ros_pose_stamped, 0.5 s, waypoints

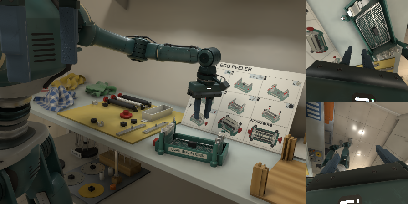R 303 -373 1243, 0 0 -100, 0 -100 0, 110. L 506 322 961, -4 4 -100, -87 -50 1, 30. Base. Camera 481 -707 1304, -14 95 -28, 99 16 4
right_pose: {position: {x: 0.3032, y: -0.3727, z: 1.2429}, orientation: {x: 1.000, y: 0.000, z: 0.000, w: 0.001}}
right_gripper: {position: 0.1100}
left_pose: {position: {x: 0.5064, y: 0.3220, z: 0.9615}, orientation: {x: -0.865, y: 0.501, z: 0.027, w: 0.007}}
left_gripper: {position: 0.0297}
base: {forward: 0.0000, left: 0.0000, turn_left: 0.000}

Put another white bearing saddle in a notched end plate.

left_pose: {position: {x: 0.4092, y: 0.3781, z: 0.9445}, orientation: {x: -0.982, y: 0.183, z: 0.050, w: 0.009}}
base: {forward: 0.0002, left: 0.0001, turn_left: 0.000}
